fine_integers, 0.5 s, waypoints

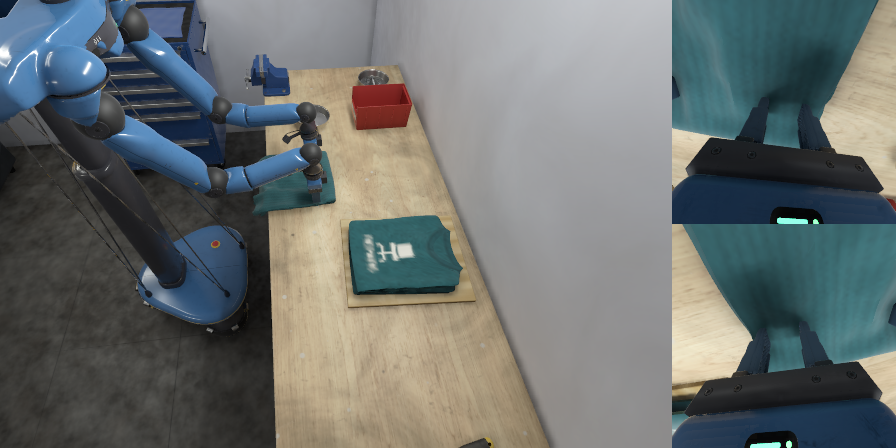R 604 -107 903, 7 8 -99, 3 100 8, 43. L 610 69 904, 6 -8 -99, 2 100 -8, 42. Base. Camera 511 -1022 1991, 11 57 -81, 99 -15 3
60422,-10667,90295,448,30690,1238,4256,61014,6861,90364,286,30752,-1270,4232,0,0,0

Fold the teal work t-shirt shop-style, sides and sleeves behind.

63740,-10666,89983,428,30676,1281,4259,64591,6747,90042,298,30716,-1312,4240,-4,0,0
